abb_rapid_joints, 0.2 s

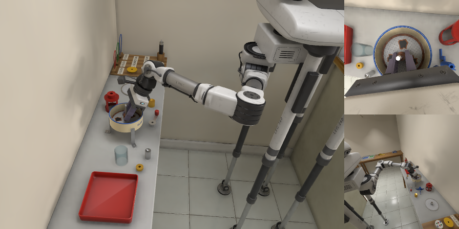R joints -73 100 87 117 104 74 -62, 762 130 97, 45 11 -88, 25 -97 1, 19. Torso joints 576. Camera 684 980 801, -9 -77 -63, -100 6 7
MoveAbsJ [-73.2,99.9,87.1,116.7,103.9,73.6,-62.1], vmax, fine, tool0;
g_MoveTo 19.5;
Set_torso [576.4];

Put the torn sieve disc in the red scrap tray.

MoveAbsJ [-73.5,101.5,84.4,116.1,101.0,75.0,-60.9], vmax, fine, tool0;
g_MoveTo 9.6;
